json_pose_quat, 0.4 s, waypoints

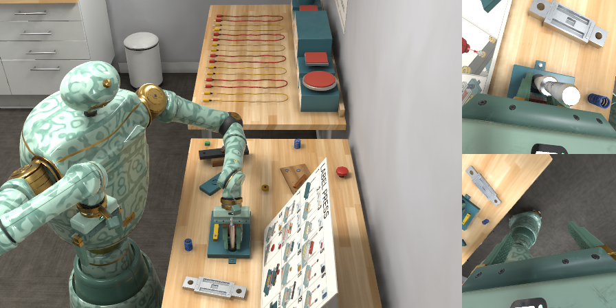R 359 -278 1143, 0 0 -100, 0 -100 0, 110. L 467 126 838, 27 -42 -87, -86 -51 -2, 27. Base. Camera 1171 -887 2147, -45 65 -61, 84 55 -3
{"right": {"position": [0.359, -0.278, 1.143], "rotation": [0.000, -1.000, 0.000, 0.000], "gripper": 0.110}, "left": {"position": [0.467, 0.126, 0.838], "rotation": [0.121, 0.838, -0.481, 0.228], "gripper": 0.027}, "base": [0.000, 0.000, 0.000]}

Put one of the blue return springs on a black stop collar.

{"left": {"position": [0.467, 0.126, 0.840], "rotation": [0.120, 0.839, -0.480, 0.228], "gripper": 0.048}}
